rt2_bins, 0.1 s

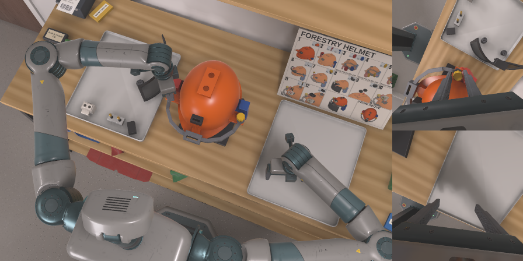R 425 -361 98, 0 0 -100, 25 -97 0, 111. L 562 107 224, 0 0 -100, 84 55 0, 37. Base. Camera 28 -255 1657, 28 15 -95, 32 -95 -6

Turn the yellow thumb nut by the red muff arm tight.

0 128 128 128 128 128 128 34 128 128 128 128 128 172 182 128 128 128
